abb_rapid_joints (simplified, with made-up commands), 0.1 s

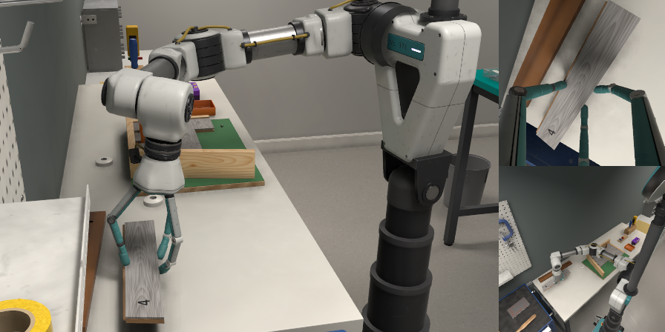R joints 84 12 -84 71 -106 89 70, 607 66 42, 15 -3 -99, -97 19 -15, 54, tips 0 -40 199, 23 19 198, -22 19 198. Torso joints 411. Base. Camera 783 961 614, -35 -85 -40, -93 37 1
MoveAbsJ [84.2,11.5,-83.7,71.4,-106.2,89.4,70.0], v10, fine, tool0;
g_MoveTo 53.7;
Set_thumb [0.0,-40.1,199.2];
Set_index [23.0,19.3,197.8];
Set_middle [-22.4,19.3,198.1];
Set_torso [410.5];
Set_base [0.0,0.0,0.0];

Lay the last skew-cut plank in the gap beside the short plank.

MoveAbsJ [85.2,16.4,-83.1,78.5,-105.0,91.2,71.9], v300, fine, tool0;
g_MoveTo 39.2;
Set_thumb [0.0,-25.2,196.7];
Set_index [18.3,10.8,196.0];
Set_middle [-17.7,10.5,196.2];
